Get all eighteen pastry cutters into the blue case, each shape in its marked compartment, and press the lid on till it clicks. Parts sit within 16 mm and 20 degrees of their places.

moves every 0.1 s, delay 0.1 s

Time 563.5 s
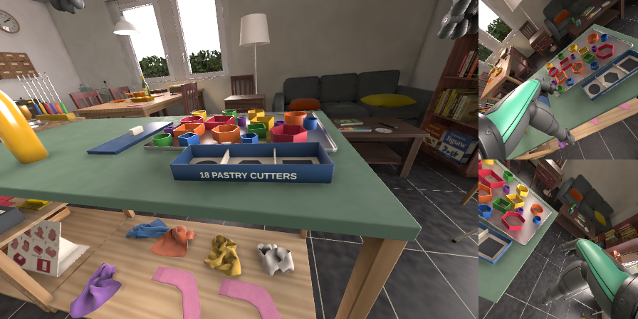C527 R576496314500600500519500598096t515488623i521606624m504606625r487607622l472604602e608502236 L446478312500600501480501402096t515512623i521394624m504394625r487393622l472396602e401498263 E513505

hold
R500496499 L500497499
R499489497501500500500e499495502 L499490497501500500500e500492499
R499481496e499489501 L499482495e499484497
R499475496e497481499 L500475494e500478497
R499473497e495478500 L500473496e503476499
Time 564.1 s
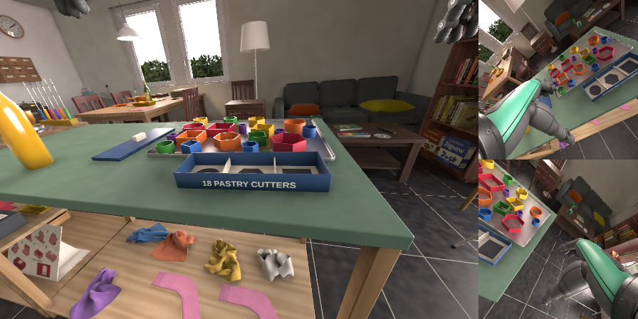C525 R577496316500600502520498598096t515488623i521606624m504606625r487607622l472604602e608505239 L447479315500600502480502402096t515512623i521394624m504394625r487393622l472396602e402500266 E513505

R500473499e494476499 L500473500500500500500e503476499
R501477500e496477496 L500477501e501478499
R500479500e497477496 L500479501e500479498
R499479500e497477496 L500479500e500480499
R500478501501500500500e496476495 L500478500e501479499
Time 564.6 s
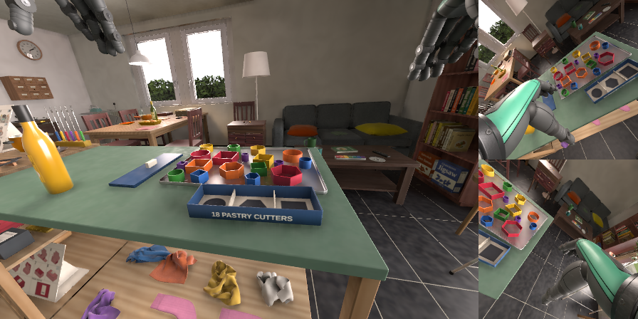C520 R579501325500600501520499598096t515488623i521606624m504606625r487607622l472604602e607510247 L449483324500600502479502402096t515512623i521394624m504394625r487393622l472396602e405505275 E513505

R501480501e497478495 L500480501e501480499
R501481501e496479497 L501481501e502481499
R500482501e496480497 L501482502e502482499
R500483501499500500500e496481498 L500483502e502483500
R500483502e495480498 L500482502e502482500
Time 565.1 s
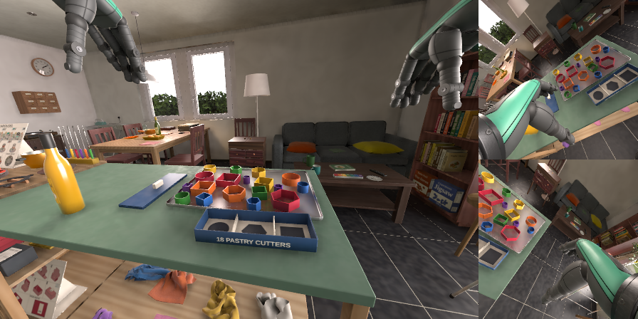C517 R581505333500600501521499598096t515488623i521606624m504606625r487607622l472604602e606513252 L451487333500600502479502402096t515512623i521394624m504394625r487393622l472396602e408509282 E513505

R500485502e497481498 L501485502499500500500e501483499
R501491502e500486497 L501491502e498487498
R501498502500500500500e501494499 L501497503
hold
hold
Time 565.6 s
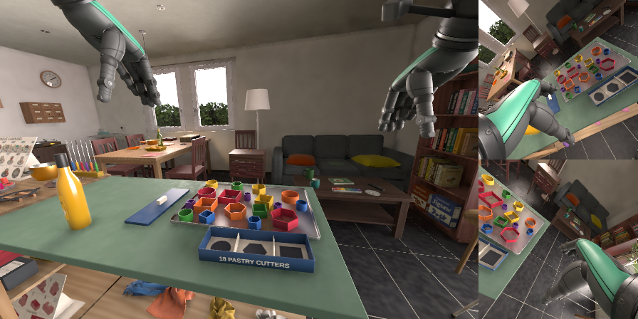C514 R583511339500600501521499598096t515488623i521606624m504606625r487607622l472604602e607517256 L453493339500600501479501402096t515512623i521394624m504394625r487393622l472396602e408513287 E513505

hold
hold
hold
R499498499 B500503494
B502508484
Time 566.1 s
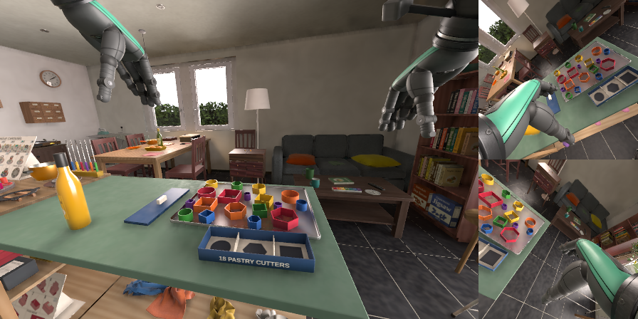C514 R583511338500600501521499598096t515488623i521606624m504606625r487607622l472604602e606517256 L453493339500600501479501402096t515512623i521394624m504394625r487393622l472396602e408513287 E513505

B503515472
B505521461
B506526451
B507530442
B508534434
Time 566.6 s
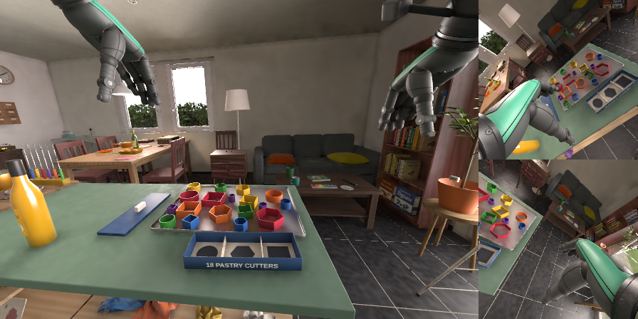C514 R583510338500600501521499598096t515488623i521606624m504606625r487607622l472604602e607517256 L453493339500600501479501402096t515512623i521394624m504394625r487393622l472396602e409513286 E513505

B510537428
B511540424
B511541421
B511541420
B511540421
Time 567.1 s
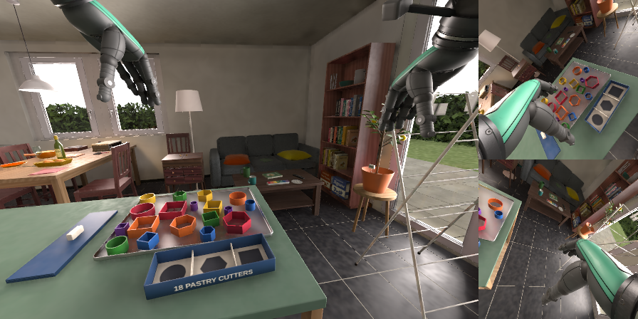C514 R583510338500600501521499598096t515488623i521606624m504606625r487607622l472604602e607517256 L453493339500600501479501402096t515512623i521394624m504394625r487393622l472396602e409513286 E513505

B510539424
B509537428
B508534434
B508530442
B506525452
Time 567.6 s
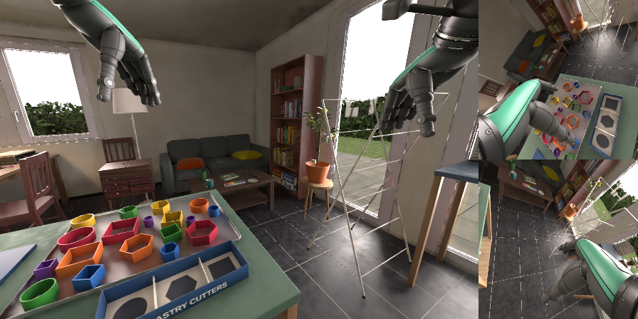C514 R583510338500600501521499598096t515488623i521606624m504606625r487607622l472604602e607517256 L453493339500600501479501402096t515512623i521394624m504394625r487393622l472396602e409513286 E512505

B505520462
B503515472
B502509483
hold
hold
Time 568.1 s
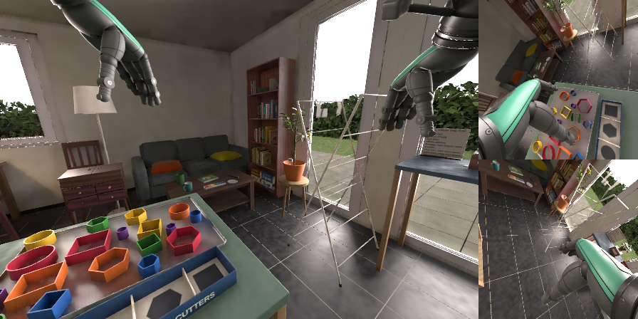C514 R583510338500600501521499598096t515488623i521606624m504606625r487607622l472604602e607517256 L453493339500600501479501402096t515512623i521394624m504394625r487393622l472396602e409513286 E512505

R502500499
hold
hold
hold
hold
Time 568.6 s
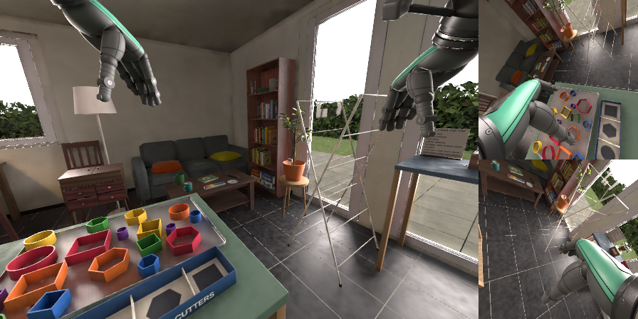C514 R583510338500600501521499598096t515488623i521606624m504606625r487607622l472604602e607517256 L453493339500600501479501402096t515512623i521394624m504394625r487393622l472396602e409513286 E513505

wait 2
E514511
E540532
E575559
E605582
E622596
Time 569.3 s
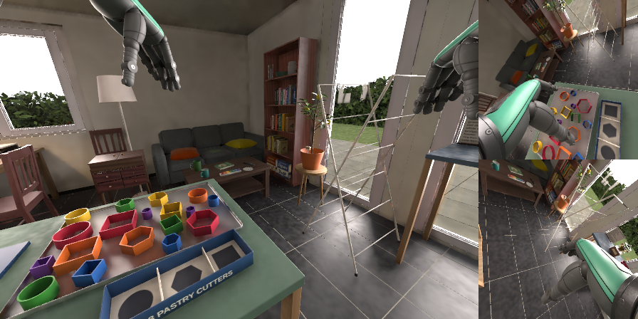C522 R602508322500600501539499592096t515488623i521606624m504606625r487607622l472604602e610514236 L474490346500600501461501408096t515512623i521394624m504394625r487393622l472396602e421510303 E523514

E622596
E605583
E573557
hold
hold
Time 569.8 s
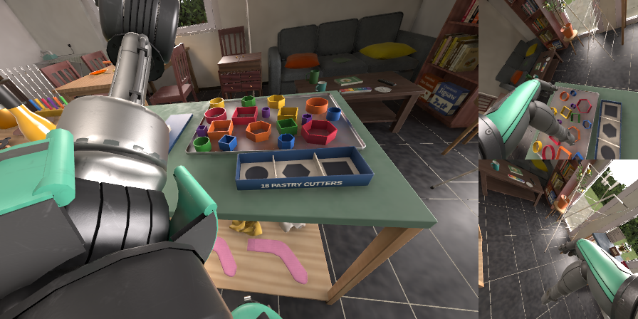C543 R636500258501600500581499558096t515488623i521606624m504606625r487607622l472604602e599507181 L541483346501600501418501442096t515512623i521394624m504394625r487393622l472396602e473503337 E555538

hold
hold
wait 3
Lm500502500
Li498500500m500519499r500511501l500502501
Li496500500m500544485r500542494l502524507
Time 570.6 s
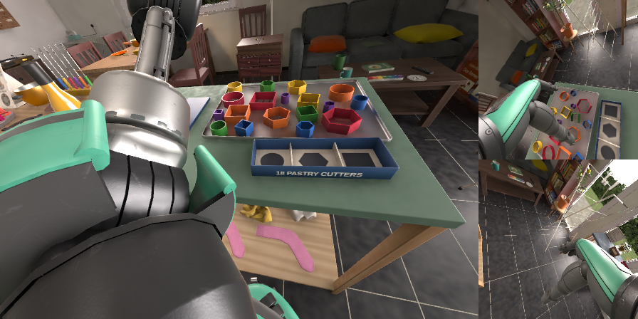C545 R637500253501600500583499555096t515488623i521606624m504606625r487607622l472604602e597506178 L545482345501600501417501445096t515512623i521394624m504398625r487395622l472396602e477502338 E557540

Li495500500m502556462r502564467l506554496
Li496500500m502543456r503553448l507562468
Lm502520467r502525452l504540454
Lm501505486l502513464
Lm500501493
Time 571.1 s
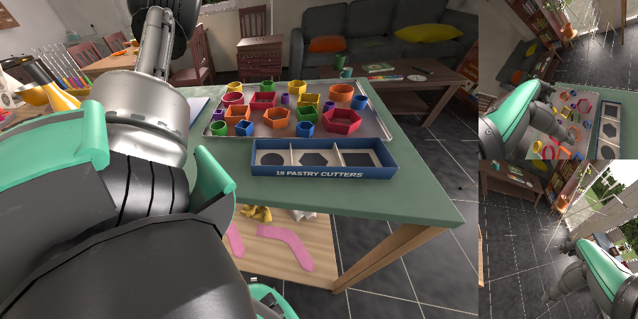C545 R637500253501600500583499555096t515488623i521606624m504606625r487607622l472604602e597506178 L545482345501600501417501445071t515512623i515395624m506457579r490460569l478461566e477502338 E557540

Lm500500495r500500498
R498500498 L501503501r500500499l501500498
R495500494 L502508502
R490500487 L505519504500501500500l500500498e489508505
R485499479 L508530507500503500500i500503501l500500497e485514508
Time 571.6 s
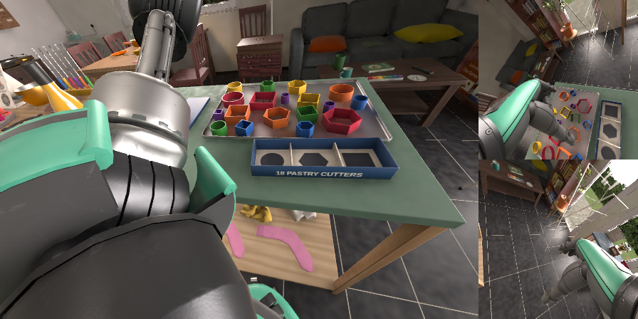C545 R635500251501600500583499555096t515488623i521606624m504606625r487607622l472604602e597507175 L546486345501600501416501445072t515512623i515395624m506457574r490460566l479461562e475504339 E557540

R479499470 L510540510500506500500t500499500i500504501e485522511
R474499464 L513548512500509500500t500495502i500508503m500500499r500500499e486527512
R474499464499500501500 L515552512499511500500t500498501i500501501m500500501
R477499468e492502472 L515553513499511500500t500498501m500500501
R483499477e491498477 L514553513500511499500m500500501
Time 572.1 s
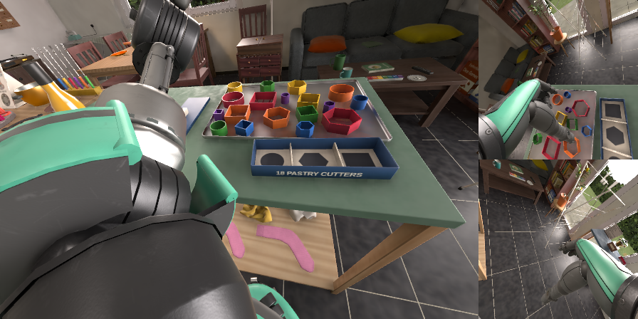C545 R623500234501600500583499555096t515488623i521606624m504606625r487607622l472604602e595510159 L553512352500600500409500460067t515510624i515399625m506457575r490460566l479461559e467518345 E557540

R489499485 L514553513500512499500
R494500492 L515553513499512500500r500500501
L515554513499511500500
R500500500 L515554513500511500500
L515553513500511500500e496513501
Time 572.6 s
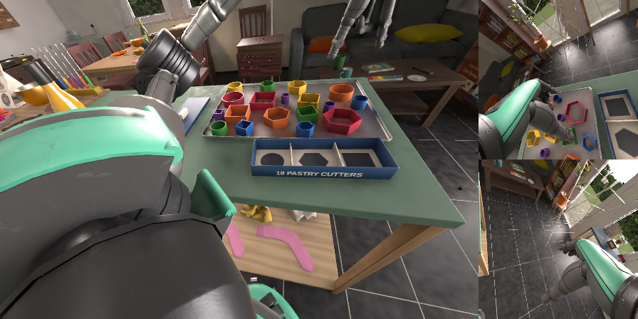C545 R620500229500600500583500555096t515488623i521606624m504606625r487607622l472604602e593510155 L561540358500600500402500480065t515509624i515400626m506457575r490460566l479461559e463529347 E557540

L515553512500511499500
L514553512500510499500
L512551511500508500500
L511544509
L508533506500502499500
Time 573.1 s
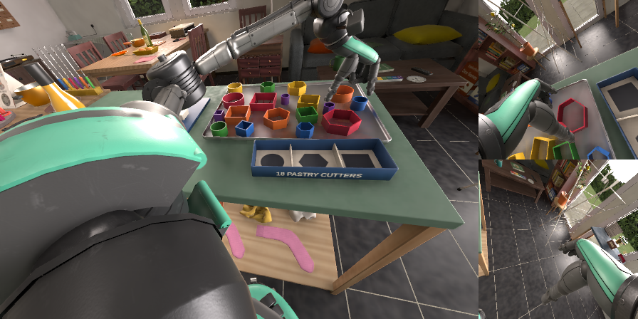C545 R620501230500600500583500555096t515488623i521606624m504606625r487607622l472604602e593511155 L568568364499600500400499496065t515509624i515400626m506457575r490460566l479461559e465537347 E557540

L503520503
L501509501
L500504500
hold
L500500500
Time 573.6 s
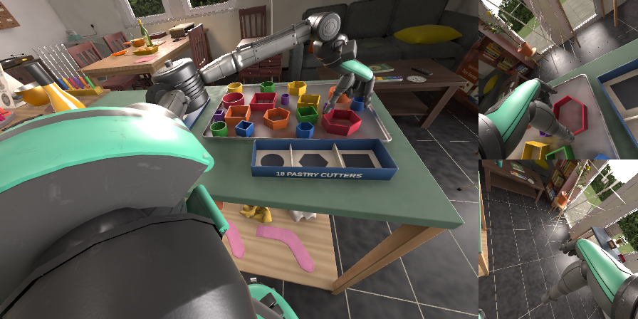C544 R620501230500600500583500555096t515488623i521606624m504606625r487607622l472604602e593511155 L570574365500600500400500497065t515509624i515400626m506457575r490460566l479461559e466539347 E557540

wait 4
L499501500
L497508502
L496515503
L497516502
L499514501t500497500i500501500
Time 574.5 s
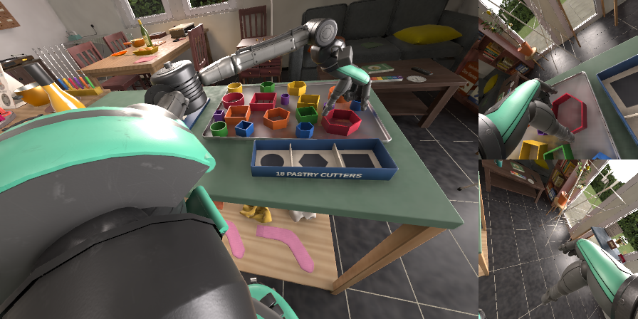C544 R620501230500600500583500555096t515488623i521606624m504606625r487607622l472604602e593511155 L568578366500600500400500497065t515509624i515400626m506457575r490460566l479461559e464540347 E557540

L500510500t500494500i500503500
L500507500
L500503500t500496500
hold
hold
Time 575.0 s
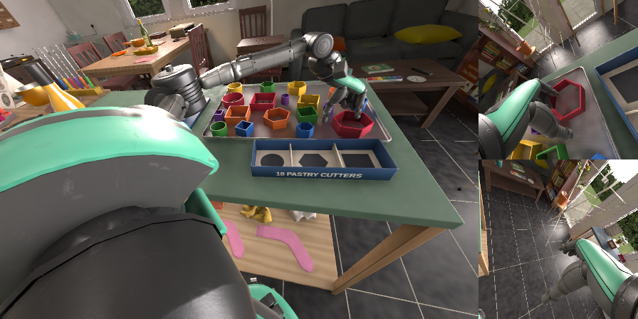C544 R620501230500600500583500555096t515488623i521606624m504606625r487607622l472604602e593511155 L568583367500600500400500497055t515502624i516407627m506457575r490460566l479461559e464541347 E557540

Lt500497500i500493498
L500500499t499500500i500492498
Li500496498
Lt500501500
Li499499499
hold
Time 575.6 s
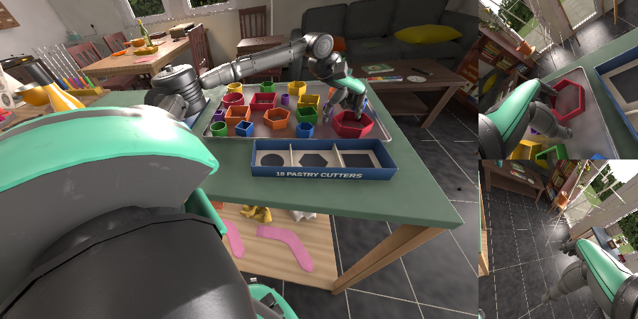C544 R620501230500600500583500555096t515488623i521606624m504606625r487607622l472604602e593511155 L568583366500600500400500497055t515501624i515407627m506457575r490460566l479461559e464541347 E557540

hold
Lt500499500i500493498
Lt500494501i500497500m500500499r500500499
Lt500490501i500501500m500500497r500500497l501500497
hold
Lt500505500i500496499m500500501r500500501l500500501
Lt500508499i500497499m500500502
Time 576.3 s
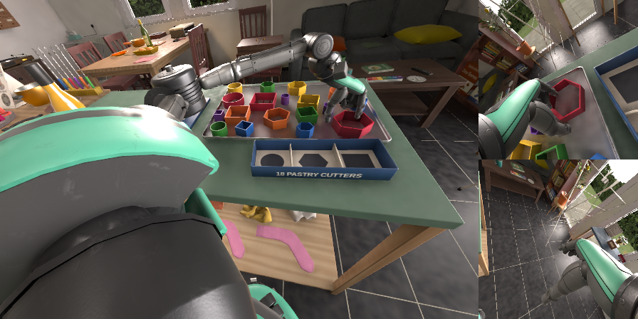C544 R620501230500600500583500555096t515488623i521606624m504606625r487607622l472604602e593511155 L568583366500600500400500497047t515494625i515406627m506457572r490460564l479461557e464541347 E557540

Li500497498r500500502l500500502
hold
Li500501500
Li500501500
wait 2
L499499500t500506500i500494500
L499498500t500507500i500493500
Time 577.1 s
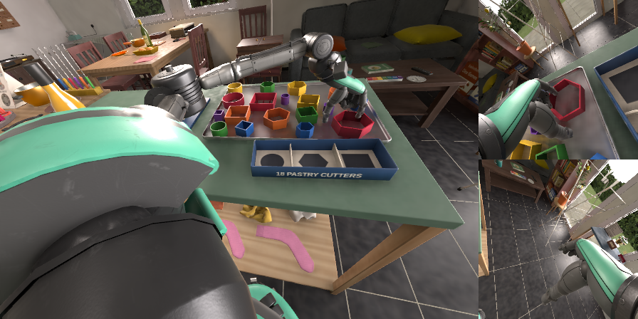C544 R620501230500600500583500555096t515488623i521606624m504606625r487607622l472604602e593511155 L568583366500600500400500497056t515501624i515405625m506457574r490460566l479461559e464541347 E557540

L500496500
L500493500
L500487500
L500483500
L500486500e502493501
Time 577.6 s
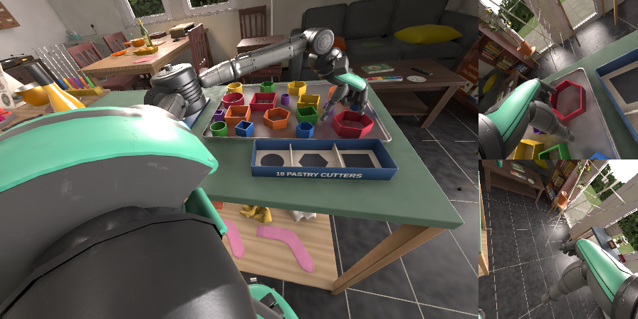C545 R620501230500600500583500555096t515488623i521606624m504606625r487607622l472604602e593511155 L568579366501600500400501497066t515508624i515398625m506457574r490460566l479461559e464540347 E557540

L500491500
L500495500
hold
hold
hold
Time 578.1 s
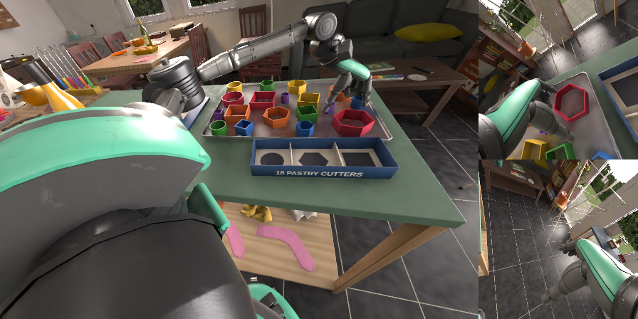C545 R620500229500600500583500555096t515488623i521606624m504606625r487607622l472604602e593510155 L568574366501600500400501497066t515508624i515398625m506457574r490460566l479461559e464538347 E557540

hold
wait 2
L503499498
L506499495
L511500491500500501500
L514502490
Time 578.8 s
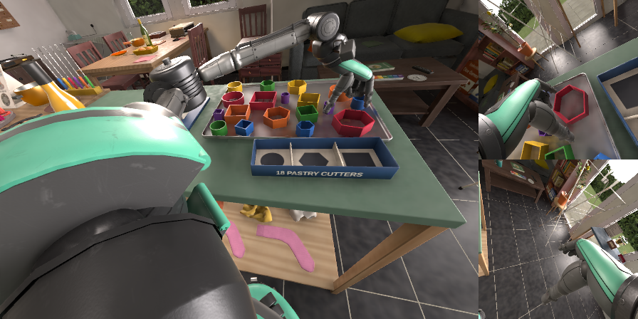C545 R620500229500600500583500555096t515488623i521606624m504606625r487607622l472604602e593510155 L570574365500600500400500497066t515508624i515398625m506457574r490460566l479461559e466538347 E557540

L512504492
L506506496
hold
L500501499
hold
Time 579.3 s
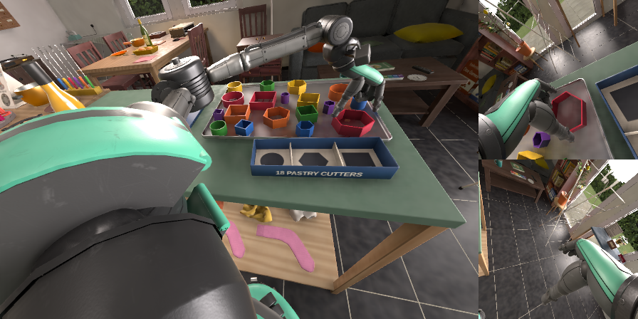C545 R620500229500600500583500555096t515488623i521606624m504606625r487607622l472604602e593510155 L574576362499600500400499497066t515508624i515398625m506457574r490460566l479461559e469538347 E557540

L500500500
hold
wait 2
L500506500
L501512500t500497500i500504500
L501513500t500495500i500506500
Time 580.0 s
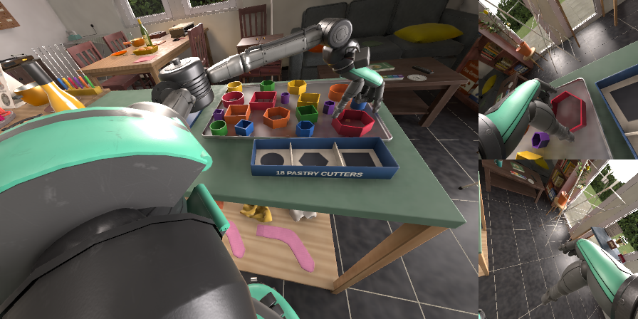C545 R620500229500600500583500555096t515488623i521606624m504606625r487607622l472604602e593510155 L574579362500600500400500497065t515508624i515399625m506457574r490460566l479461559e469539348 E557540

L500510500i500506500
L500506499t500499500i500502500
Lt500495501i500506501m500500499r500500499
L500501500t500490502i500509502m500500497r500500497l501500497
Li500509502
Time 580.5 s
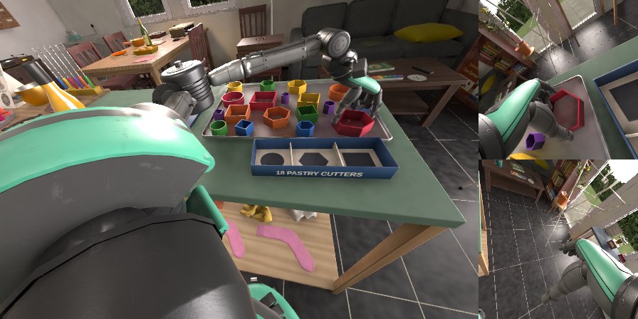C545 R620500229500600500583500555096t515488623i521606624m504606625r487607622l472604602e593510155 L574582362500600500400500497060t515505624i515404625m506456573r490460565l479461559e469540348 E557540

Lt500489501i500510501m500500497r500500497
L500496500t500489501m500500497r500500497l501499497
L500489500m500500497
L499478499m500500497r500500497
L496470497500502500500t500491501m500500497r500500497l500500498
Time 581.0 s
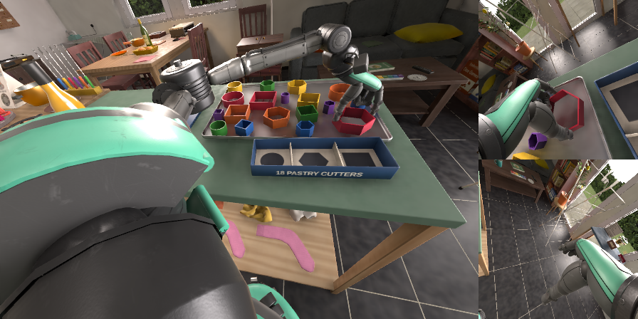C545 R620500229500600500583500555096t515488623i521606624m504606625r487607622l472604602e593510155 L574577362500600500400500497058t515504624i515404625m506456568r490460561l479460555e469539347 E557540

L486472488500506500500t500492501m500500497l500500498
L475479479500511500500t500493501i500508501m500500497r500499498l500499498
L471488476500515500500i500507501m500499498l500499499e474495498
L472494477499517500500t500494501i500506501m500499500r500498500l500499500
L473498478499517500500i501506501l500500501
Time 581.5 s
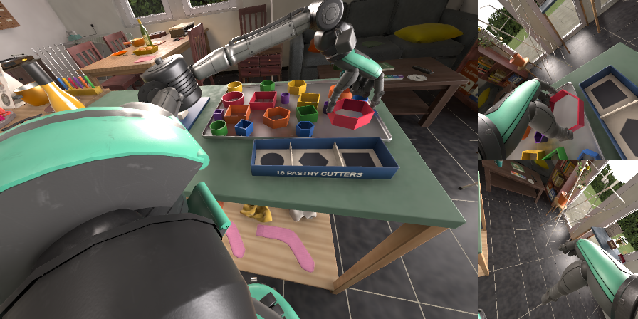C545 R620500229500600500583500555096t515488623i521606624m504606625r487607622l472604602e593510155 L563568352500600500401500517059t515504624i515404625m506456565r490459558l479459552e460537347 E557540

L473500478499518500500m500500502
L473500477499518500500t500492501i501507501
L472501477500518500500i500508501m501500500
L472500477500518500500t500491501m500500499
L473501478499518501500t500492501r499499499l500500499
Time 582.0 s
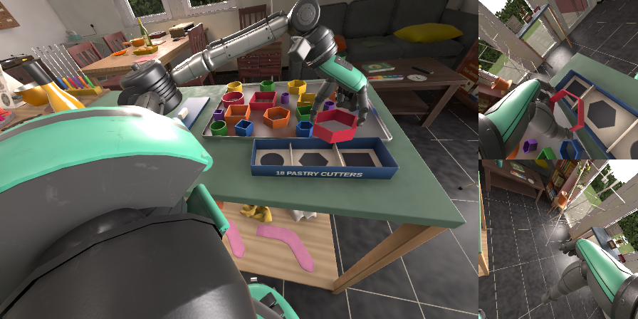C545 R620500229500600500583500555096t515488623i521606624m504606625r487607622l472604602e593510155 L549568340500600501412500547059t515504624i515404625m507456566r490458559l479459553e449537344 E557540

L475501479499515501500m500500499
L478501481499512500500t500493501i500507501
L484502486499507500500l500500501
L490502492t500494501m500500501r500501501
L495501496i500506501
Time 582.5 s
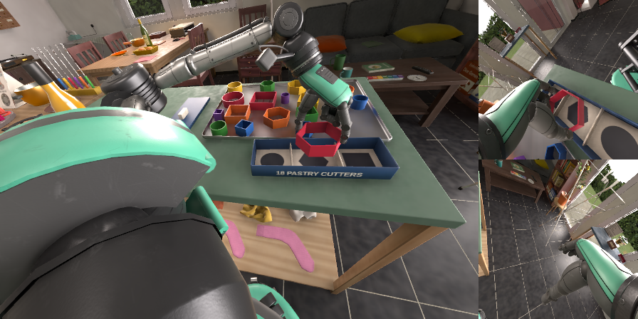C545 R620500229500600500583500555096t515488623i521606624m504606625r487607622l472604602e593510155 L539569332500600500422500562059t515504624i515404625m507456565r490458558l478459553e441537342 E557540

L498500498l501500501
Lm500500501
Lt500492501i500508501
L500500500500501500500t500491501m500500499l500500499
Li500509501r500499499
Ll500499499
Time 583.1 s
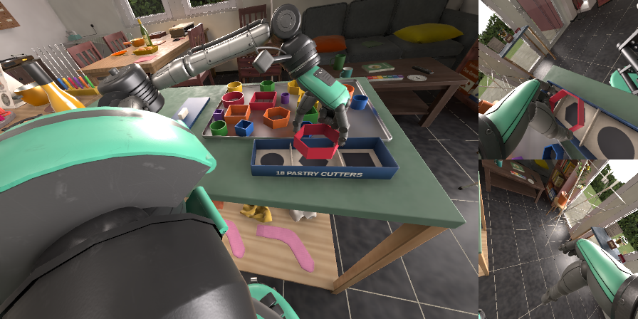C545 R620500229500600500583500555096t515488623i521606624m504606625r487607622l472604602e593510155 L538569331500600500422500563059t515504624i515404625m506456566r490458559l478459553e441537342 E557540

Lt501492501i501508501
Lt501493501i501507501
Lt500494501i500506501m500500501l501500501
Lt500495501i500505501r500501501l501501501
L500501498i500504501m500501502r500501502l501501502
L501504497i500505501m500501502
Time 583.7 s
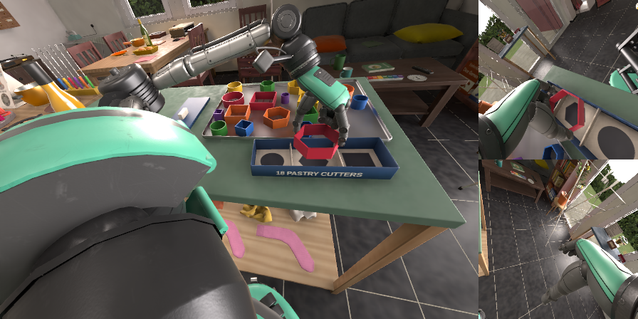C545 R620500229500600500583500555096t515488623i521606624m504606625r487607622l472604602e593510155 L538569331500600500422500563060t515504624i515404625m506456566r490458559l479459554e441537342 E557540

L501508497500499500500t499491501i500509501m500500501
L500511499t499490501i500510501m500499499r500500499l500500499
L500513500i501510501m500500497r500499497l500499498
L500514500t500492501i500507501m500500498r500500498l500500498
L500511500t500498501i500502501m500500501r500500501l500500501
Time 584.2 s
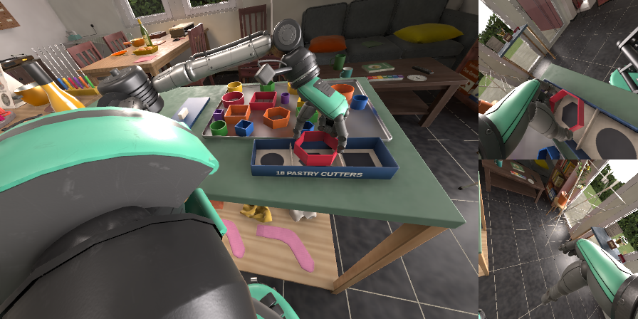C545 R620500229500600500583500555096t515488623i521606624m504606625r487607622l472604602e593510155 L539575330500600500422500562059t514504624i515404625m506456565r490458558l478459553e440538341 E557540

L499508500t501501500i500499500m500500502
L500504500t501502500i500499500
Lt500502500i500498500
Lt500502500i500498500
Lt500503500i500496500
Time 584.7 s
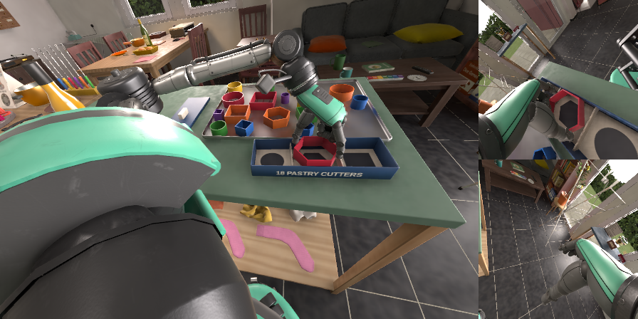C545 R620500229500600500583500555096t515488623i521606624m504606625r487607622l472604602e593510155 L539578330500600500422500562064t515507624i515401625m506456567r490458560l478460554e440538341 E557540

Lt500501500m500500503r500500502l500500501
Lm500500505l500500502
L499497500m500500505
L499492500m500500504r500500502
L497487506r500500502l500500502
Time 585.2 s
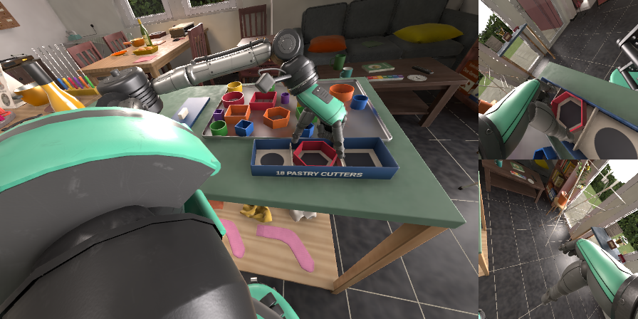C545 R620500229500600500583500555096t515488623i521606624m504606625r487607622l472604602e593510155 L538576330500600500422500562066t515508624i515398625m506456572r490458562l478460556e440538341 E557540

L490485517500499500500r500500502
L482487530500495500500m500500501r500500502
L476491540500490500500l501500501
L474496546500485500500r500501501
L473499547500482501500r500501501l501501501
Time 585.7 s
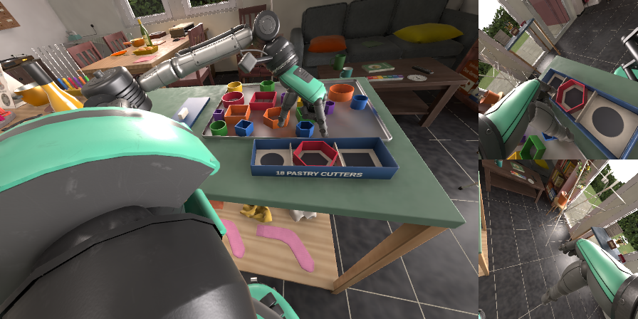C545 R620500229500600500583500555096t515488623i521606624m504606625r487607622l472604602e593510155 L529571347500600500414500551066t515508624i515398625m506456574r490458565l478460558e432536337 E557540

L473500546500482501500
L474499546501482500500r500501501e485500491
L474499546501481500500e488502492
L474500545500481500500
L473501545500481501500
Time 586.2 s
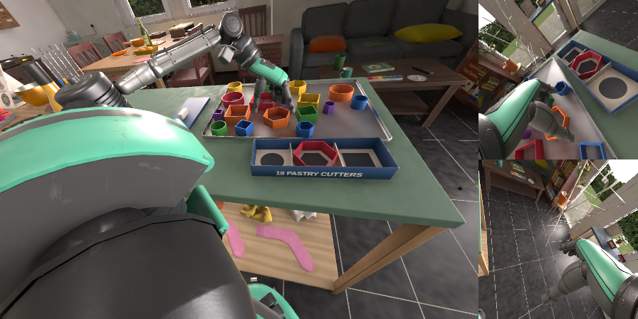C545 R620500229500600500583500555096t515488623i521606624m504606625r487607622l472604602e593510155 L515571372500600499402500519066t515508624i515398625m506456574r490460566l479461559e425536332 E557540

L474500546501481501500
L474499546501481500500
L474500545501482500500
L474500546501482500500
L474500546500481500500
